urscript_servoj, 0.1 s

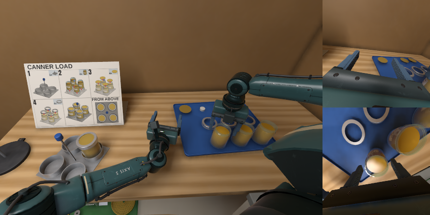R joints 72 89 -88 112 84 -77 -106, 345 -442 93, -1 -1 -100, -76 -64 1, 80. L joints 55 -12 -102 65 -48 -47 -67, 493 -271 113, 76 -65 1, -65 -76 0, 94. Torso joints 468. Base. Head -27 40. Camera 105 -39 545, 68 -35 -65, -46 -89 0
servoj([1.2603, 1.5578, -1.5303, 1.9592, 1.4579, -1.3366, -1.8546]) # right
rq_move(70) # right
servoj([0.9549, -0.2048, -1.7717, 1.1332, -0.8312, -0.8157, -1.1667]) # left
rq_move(37) # left
set_torso([0.468])
set_base([0.000, 0.000, 0.0000])
set_head([-0.4781, 0.7044])

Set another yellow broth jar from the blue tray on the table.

servoj([1.2596, 1.5603, -1.5303, 1.9635, 1.4572, -1.3360, -1.8525]) # right
rq_move(163) # right
set_head([-0.4757, 0.7037])
